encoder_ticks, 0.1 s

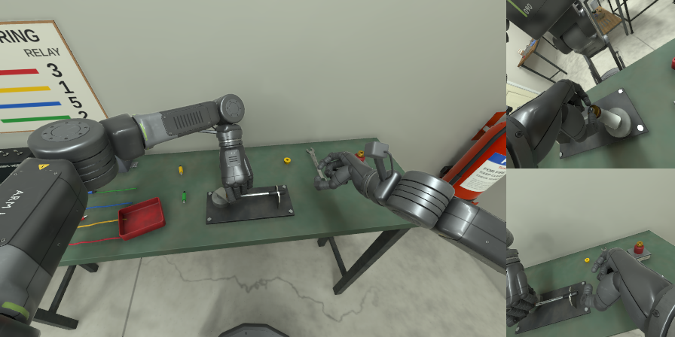R joints 37 59 -43 133 -147 56 -75, 451 -139 1007, 26 72 -64, 94 -34 0, 15, tips 17 26 106, 17 68 108, 6 44 74, -10 40 66, -22 39 60. L joints 87 16 -96 64 122 -99 -117, 446 71 925, -1 0 -100, 97 24 -1, 7, tips 17 -31 106, 18 -63 107, 6 -43 74, -10 -40 66, -21 -39 60. Torso joints 312. Head 2 45. Camera 87 2 1404, 69 2 -72, 3 -100 0
2473,2724,1556,3560,380,2685,1193,15,17,26,106,17,68,108,6,44,74,-10,40,66,-22,39,60,3038,2230,958,2778,3437,918,714,7,17,-31,106,18,-63,107,6,-43,74,-10,-40,66,-21,-39,60,312,2068,2556

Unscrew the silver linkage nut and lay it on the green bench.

2472,2724,1556,3560,380,2685,1193,15,17,25,106,17,68,108,6,44,73,-10,40,66,-21,39,60,3037,2232,958,2780,3438,920,718,1,17,-35,106,18,-59,107,6,-43,74,-10,-40,66,-21,-39,60,312,2067,2555
